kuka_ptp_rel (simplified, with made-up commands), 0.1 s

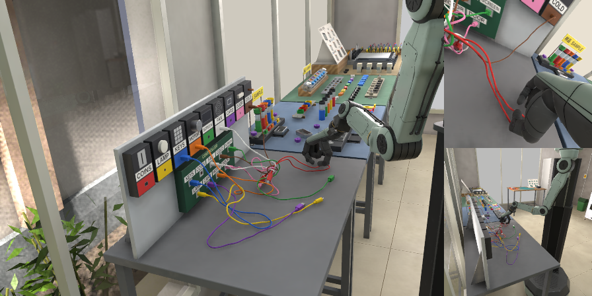R joints 102 12 83 25 -68 -37, 64 -550 865, 8 4 -100, 38 -92 -1, 5, tips 22 39 129, 24 73 131, 8 53 90, -13 48 80. Torso joints 778. Base. Camera 825 767 1550, -26 -89 -36, -95 31 -8

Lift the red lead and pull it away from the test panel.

PTP_REL {A1 -0.03, A2 0.06, A3 -0.74, A4 0.11, A5 0.62, A6 -0.29}
GRIP(4.7)
